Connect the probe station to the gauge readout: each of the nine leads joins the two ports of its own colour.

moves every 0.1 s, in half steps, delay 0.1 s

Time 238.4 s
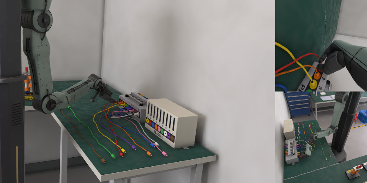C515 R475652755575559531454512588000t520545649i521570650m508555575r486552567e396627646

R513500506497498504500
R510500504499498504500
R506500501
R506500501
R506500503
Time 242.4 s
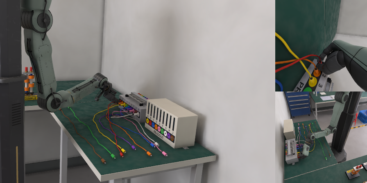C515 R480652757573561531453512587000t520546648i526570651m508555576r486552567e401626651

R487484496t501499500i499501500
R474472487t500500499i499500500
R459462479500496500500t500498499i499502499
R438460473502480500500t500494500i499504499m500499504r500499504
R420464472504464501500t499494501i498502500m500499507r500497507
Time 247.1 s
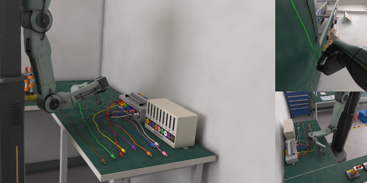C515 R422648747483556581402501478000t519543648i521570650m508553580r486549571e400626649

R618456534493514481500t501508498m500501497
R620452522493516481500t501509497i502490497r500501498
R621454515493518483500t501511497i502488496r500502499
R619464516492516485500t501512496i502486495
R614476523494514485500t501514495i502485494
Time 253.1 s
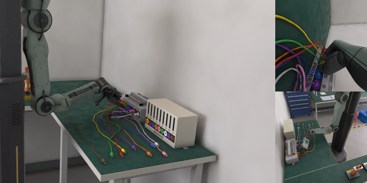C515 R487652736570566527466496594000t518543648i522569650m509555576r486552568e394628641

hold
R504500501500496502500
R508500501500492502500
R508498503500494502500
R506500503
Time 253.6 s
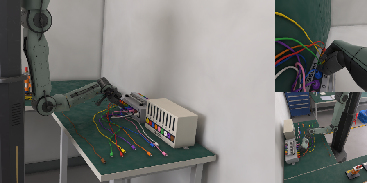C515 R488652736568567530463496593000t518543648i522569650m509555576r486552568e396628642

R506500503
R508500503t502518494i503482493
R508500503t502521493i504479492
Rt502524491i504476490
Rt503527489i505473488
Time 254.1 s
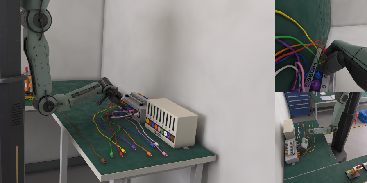C515 R489652737568567530463496593000t519543648i522569650m509555576r486552568e397627643

Rt504530487i506470486
Rt504533485i507467484
R510498504
R513498504
R517498505t504532486
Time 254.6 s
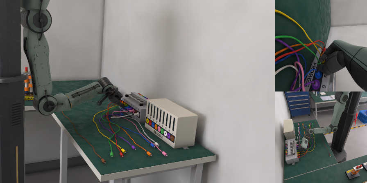C515 R489652737568567530463496593000t518544648i522568650m509555576r486552568e397627643

R519500505
R521500506
R525500506
R527500507t505533486
R529500507
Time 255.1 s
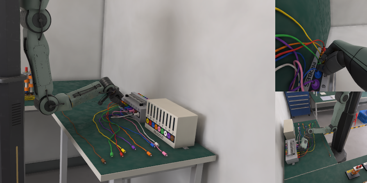C515 R490651737567568530462496592000t519544648i522568650m509555576r486552568e399627644

R527500507
R530500505
R530500505
hold
R524500504
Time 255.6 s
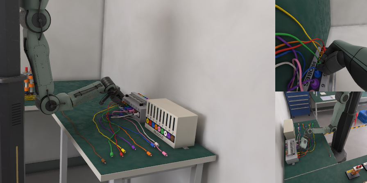C515 R491651738567568530462496592000t520544648i522569650m509555576r486552568e400627645

R516502503
R512502502
R506502501
R502502500
R498504500
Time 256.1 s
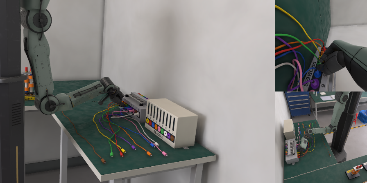C515 R491651738568567530462496593000t519544648i522569650m509555576r486552568e399627644

R496504499
hold
R496502499
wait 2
Rt503517494i503483494
R496498499t500501500i500500501
R492494497t500499500i500501500
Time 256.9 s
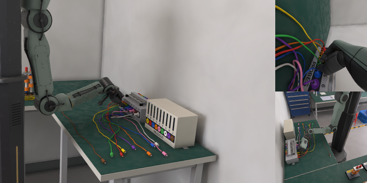C515 R490651738568567530463496593000t518544648i522569650m509555576r486552568e398627643

R489488496
R477476490t500500499i500500499
R462466483500496500500t501499500i500501500
R439462479500484498500t501495500i499505500m500501504r500498505
R416466480500472498500i499505500m500498508r500497508
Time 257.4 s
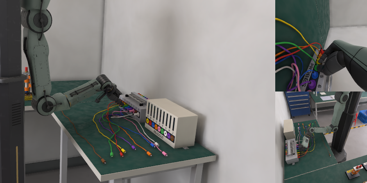C515 R485646735568567531462496592001t518542648i521570650m509555576r486552568e395628641

R402472481503458496500m500496507r500497508
R393478484505446495500t501498500m499498507r500499506
R389484487505442495500m499501504r500500504
R388488489505442497500m499501504
R391492487504442499500r500500502
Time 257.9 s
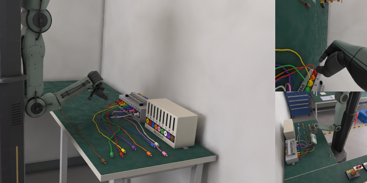C515 R457639732552563558428497569007t519538648i521575650m508552586r487548578e385628634

R391498487506442499500m500500502
R390504489506440499500m500500502
R392510492506440501500
R394516492508442501500
R396520492508442501500
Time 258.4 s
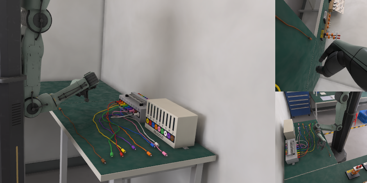C515 R425638729516558580402496522007t520537648i521575650m508552590r487548580e381628631

R404526494506448503500
R417532496504454503500
R440540498504466503500
R464548500502478502500
R482544499500488502500
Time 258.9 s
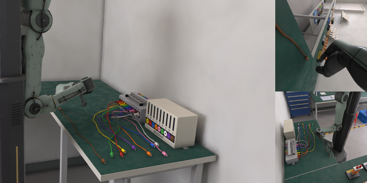C515 R400646728480553582402496478007t520537648i521575650m508552590r487548580e382628630

R492532501500494500500
R498516500
R500504500
hold
hold
R500516500
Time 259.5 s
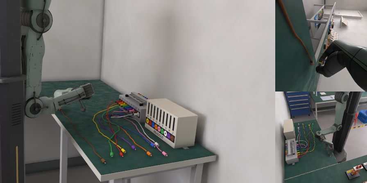C515 R397653728474553581404495473007t520537648i521575650m508552590r487548580e382628630

R500530500
R500532500
R500526500
R500520500
R500516500
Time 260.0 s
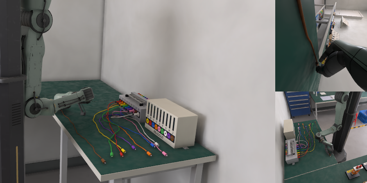C515 R397660728474553581404495473007t520537648i521575650m508552590r487548580e382628630

hold
hold
R500504500t501500501i500497500
Rt501503501i501494500
Rt501504501
Rt501505500i501493499
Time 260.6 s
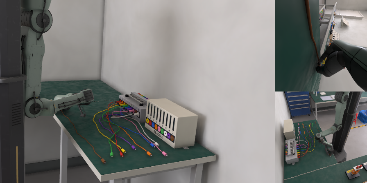C515 R397661728474553581404495473007t518538649i521575651m508552590r487548580e382628630

Rt501504499i501493498
Rt502510497i502486496m500500497r500500497
Rt502515495i503480494m500499496r500500496
Rt502515495i503479493
R502502500m500500496r500500496
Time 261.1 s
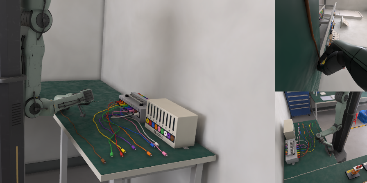C515 R397661728474553581404495472000t519545648i521572651m508552587r487548577e382628630

R504484503m500500496
R509462506i503481493m500500496r500500497
R528452513499502496500t501509497i502487495m500500496r500501497
R551454523499506494500t501505498i502491497m500500496r500501497
R577460537497508491500m500500496r500501497
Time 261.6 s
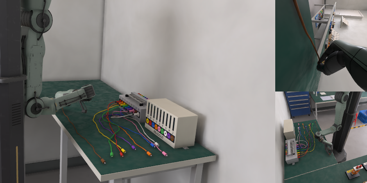C515 R400655729476554581404496473000t519544648i521570650m508552582r487549572e384628632

R599466549496510487500t501507498i501492498m500500497r500501497
R613468554496510485500m500501497
R615464550496512485500t501508498r500501498
R614460544494514485500t501510498i502489497m500501499r500502499
R615458540492516485500t501511497i502488496
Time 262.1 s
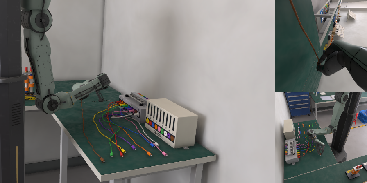C515 R427645742489558581402507482000t519543648i521570651m508553576r486550568e401626648

R617458538493516483500t501513496i502486495
R618464536495514483500
R615476540494512487500
R608486543494512489500t502513496
R595494540496510489500
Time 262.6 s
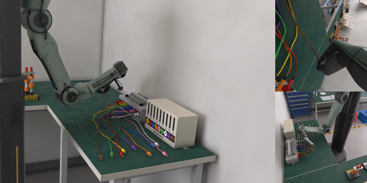C515 R461635752507563577402519493000t519544648i521569651m508554576r486552567e422618663

R579498534497508491500
R560502527499506494500
R546508518499504496500
R529516509
R513520504
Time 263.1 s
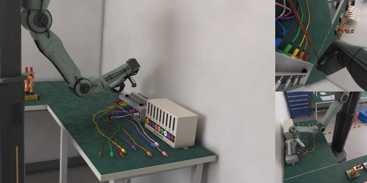C515 R481635761516565575403525499000t519544648i521569651m508554576r486552567e435609672

R504514501500502498500t501510497i502488496
R500504500t501506498i501493498m500501499
Rt501505498i501494498m500500501r500499501
hold
R500502500t500505499r500499501
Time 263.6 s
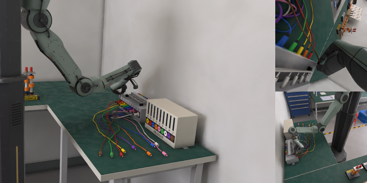C515 R483637761517564575403526500000t519543648i521569651m508554576r486552568e436609672

R500506500t500504500i501495499m500500502r500499502
R502512500t500503500m500500503r500499503
R504512501i501496499m500499504r500499503
R504512501t501504499
R502512500t501503499r500500501
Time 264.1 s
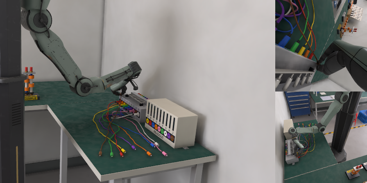C515 R484639761517564575403526500000t519542649i522569651m508553580r487550571e436609672

R502510500
hold
R500506500
hold
Rt504505499i500497499m500500501r500500501
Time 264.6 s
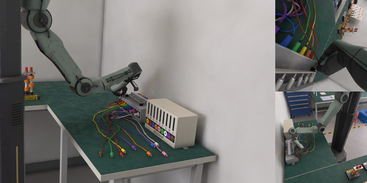C515 R484640761517564575403526500001t517541649i522569651m508552581r487550572e436609672

Rt504509498i500495499m500500502r500499502
R496498499t505519494i502486495m500500501r500500501
R492490499t506529488i504475489m500500499r500500499
R485482493t506530487i505472487m500500497r500501497
R477478482500504502500t504521492i499479491m500500496r500501497
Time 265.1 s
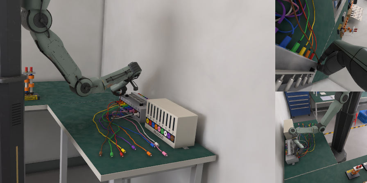C515 R484640761517564575403526500000t519544648i526568651m508552582r487550573e435609671

R481486458499518506500t508511497i493485494m500500496r500501497
R489498431501534508500t513512497m500500497r500501497
R499504411504546513500t513518494i503481492m500501498r500501497
R507508402506552515500t508523491i504478491m500501498
R519514400506556513500t504527490i505476490m500501499
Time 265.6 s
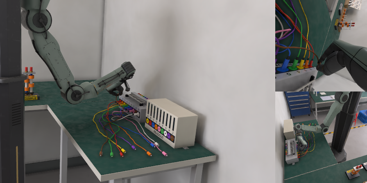C515 R481637747530566569405520522000t521543648i522569650m508553577r486551568e425618660

R531520402506556513500t503530488i505473488
R538522405508556514500t503532486i499468484
R540520409510556512500t509527487i494468483
R538520417509552510500t514528487i503468484
R536522429507546505500i505469485
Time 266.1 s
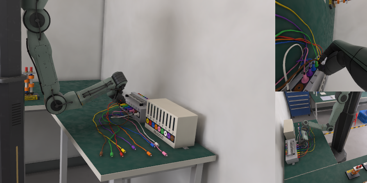C515 R490642719553567552428505569000t514546647i523569650m508554576r486552567e407626643

R536530453508536503500
R536538478506528503500
R529536495504518503500
R520528503502510500500
R510514504
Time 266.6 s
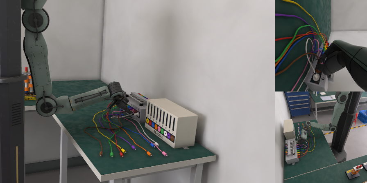C515 R500650707564567537452496588000t523544648i522569650m508554576r486552567e400627639

R502504502t503525490i504476490m500501499
Rt502521492i503480492
Rt501514495i502487495
hold
Ri502485495
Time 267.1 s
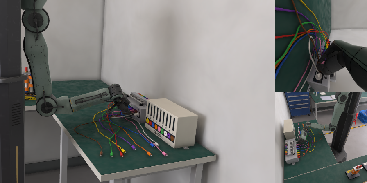C515 R501652708565567536454496589000t523544648i521570650m508555575r486552567e400627639

Rt498513496i503483495
R502498500500494500500
R506498499500488500500
R508498499500484502500
R508496499500484502500
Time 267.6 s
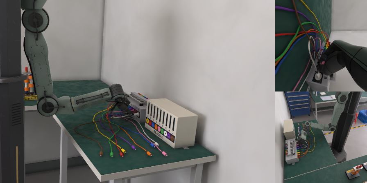C515 R501652708563567539450496586000t520542648i522569651m508555575r486552567e402627639

R504498499500486500500
R504498501500490500500t501516495i503483493m500499501
Rt501515495i502484494
Ri502485494
hold
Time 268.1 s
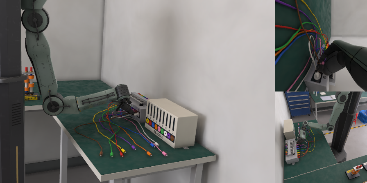C515 R502651708558567546441496581000t519543648i522568650m508554576r486552567e408626640

hold
R498500500500508498500
R498500502500516498500
R495500503500516498500
R495500503500514500500
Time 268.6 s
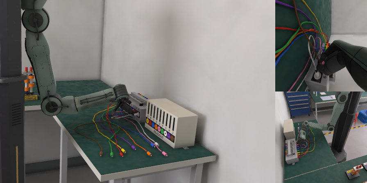C515 R502651708561567542446496584000t519543648i522569650m508554576r486552567e405627640

hold
hold
R500500500502500498500
hold
hold
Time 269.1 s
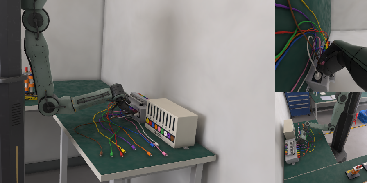C515 R502651708564566539451496587000t519543648i522569650m508554576r486552567e402627640

hold
R504500501
R508500501
R508500503
R506500503
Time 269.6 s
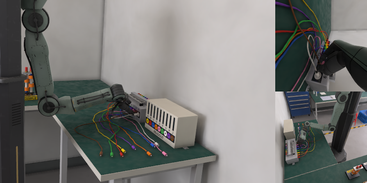C515 R503651709564566539451496587000t519543648i522569650m508554576r486552567e402627640

R506500503t503515495
R507500505t503519494i503481493
Rt504522492i504478491
Rt503525490i504475489
Rt503528488i504472487
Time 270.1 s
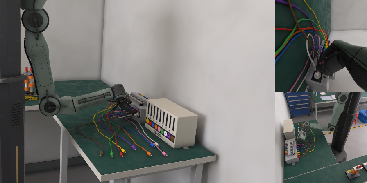C515 R503651709564566539451496587000t521543648i523568650m508554576r486552567e404627640

Rt503531487i502469485
Rt504532486i503467483
Ri505467484
hold
R506500501
